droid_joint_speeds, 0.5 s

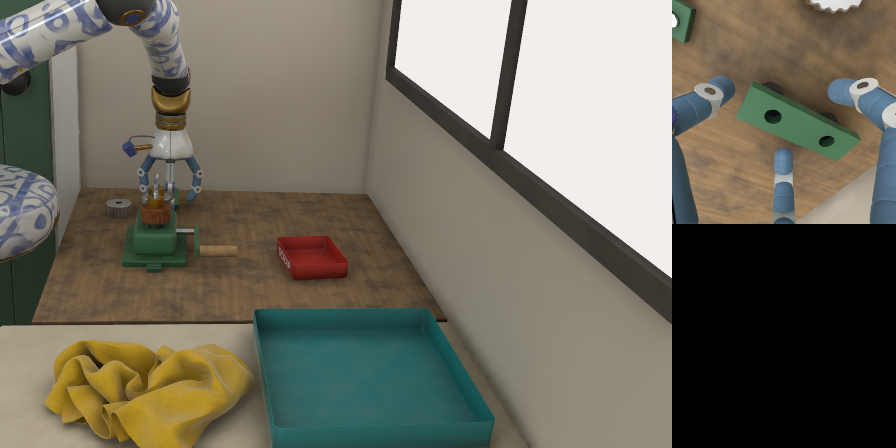R joints 14 57 62 113 -65 55 -8, 422 227 29, 1 0 -100, -1 100 0, 80, tips 0 -51 147, 41 23 146, -40 23 147. Torso joints 524. Base. Camera 444 -1360 586, 19 92 -35, 98 -17 8

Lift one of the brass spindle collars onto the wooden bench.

[0.10, -0.11, 0.15, 0.00, 0.14, 0.11, -0.09, 0.51, 0.000, 0.013, 0.000, -0.011, -0.006, 0.001, 0.011, -0.006, 0.000, -0.001, 0.000, 0.000, 0.000]
